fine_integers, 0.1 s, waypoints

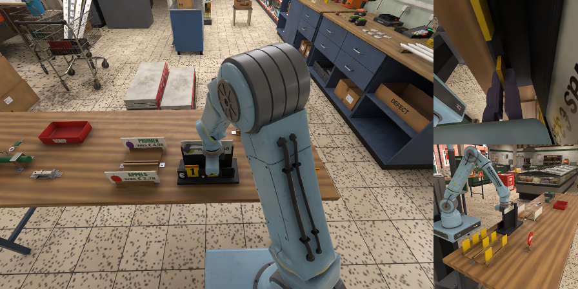R 445 188 946, 1 -1 -100, 100 0 1, 4. Camera 20 183 1519, 69 -2 -73, -2 -100 0
44547,18753,94611,22195,22105,14,365

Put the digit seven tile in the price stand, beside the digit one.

44541,18794,94606,22172,22095,17,2456
